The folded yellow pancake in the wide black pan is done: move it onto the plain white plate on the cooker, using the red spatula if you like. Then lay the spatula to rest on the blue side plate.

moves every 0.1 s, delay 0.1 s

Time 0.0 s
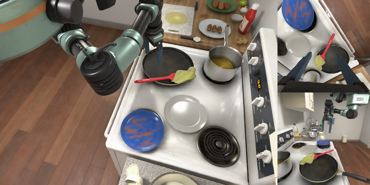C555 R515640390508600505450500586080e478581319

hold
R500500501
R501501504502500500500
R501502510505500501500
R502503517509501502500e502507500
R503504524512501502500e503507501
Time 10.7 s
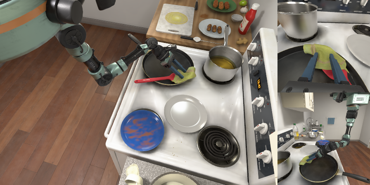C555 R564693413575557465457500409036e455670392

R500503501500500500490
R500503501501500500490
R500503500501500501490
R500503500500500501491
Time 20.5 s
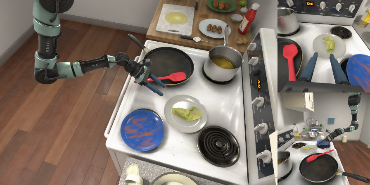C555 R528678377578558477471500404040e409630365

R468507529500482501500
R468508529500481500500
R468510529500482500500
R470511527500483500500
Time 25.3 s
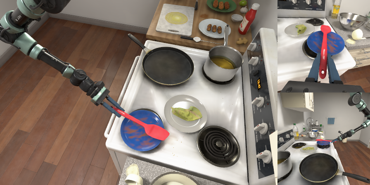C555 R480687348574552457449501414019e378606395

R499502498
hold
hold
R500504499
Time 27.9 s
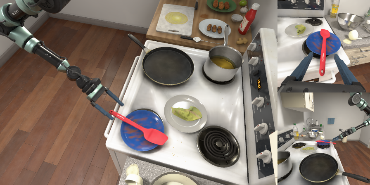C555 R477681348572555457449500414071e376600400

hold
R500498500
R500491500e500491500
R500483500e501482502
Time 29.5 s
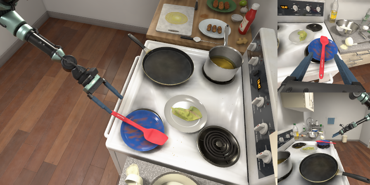C555 R477666348572555457449500414071e376585400

hold
hold
hold
hold
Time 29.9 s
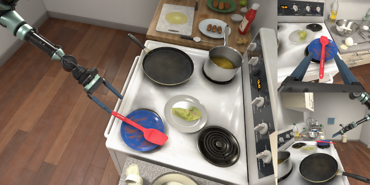C555 R477666348572555457449500414071e376585400

hold
hold
hold
hold
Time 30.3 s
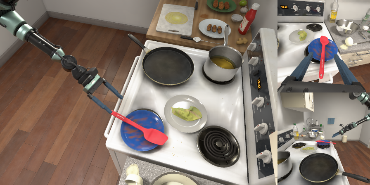C555 R477666348572555457449500414071e376585400

done
